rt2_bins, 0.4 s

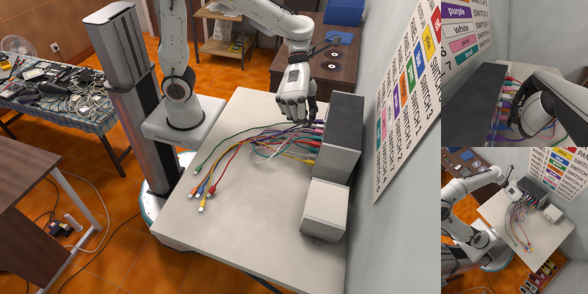R 568 -33 111, 45 -9 -89, -20 -98 0, 0, tips 24 55 154, 26 80 157, 9 62 106, -14 57 93, -30 55 84. Base. Camera 557 -735 698, -29 62 -73, 93 37 -5

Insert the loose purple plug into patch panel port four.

0 135 128 131 128 128 128 255 128 132 128 127 130 128 128 128 128 128 128 128 128 128 128 128 128 128
